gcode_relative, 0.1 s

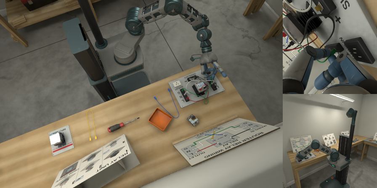R 495 -371 907, -13 -82 -56, 98 -3 -18, 0, tips 0 -11 157, -23 0 98, 0 8 154, -127 0 135. Base. Camera -42 -740 1996, 8 38 -92, 92 -38 -7

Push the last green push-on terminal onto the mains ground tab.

G91 G1 X0.1 Y-0.8 Z-1.1 A1.1 B0.1 C0.0 S0.0
